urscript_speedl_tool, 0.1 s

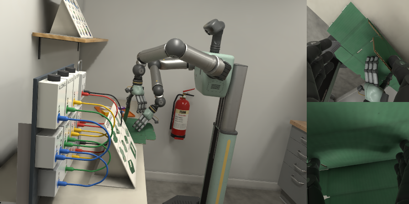R -43 577 1837, -61 78 -12, 9 -8 -99, 126, tips 0 -77 144, 23 76 146, 0 74 147, -23 74 146. L -61 406 1640, 1 100 -1, -73 1 69, 97, tips 0 64 145, 23 -51 147, 0 -51 147, -23 -51 147. Base. Camera 1451, 3 21 98, 99 -13 0

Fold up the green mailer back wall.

speedl(in_tool([-0.083, -0.036, -0.024, 0.06, 0.89, -0.06]), a=5) # right
rq_move(2) # right
set_thumb([0.000, 0.019, 0.001]) # right
set_index([0.000, 0.000, 0.009]) # right
set_middle([0.000, 0.000, 0.000]) # right
set_ring([0.000, 0.000, 0.000]) # right
speedl(in_tool([-0.182, -0.154, -0.007, -0.05, 0.05, -0.44]), a=5) # left
rq_move(73) # left
set_thumb([0.000, 0.000, 0.000]) # left
set_index([0.000, 0.034, 0.000]) # left
set_middle([0.000, 0.034, 0.000]) # left
set_ring([0.000, 0.034, 0.000]) # left
set_base([0.000, 0.000, 0.00])
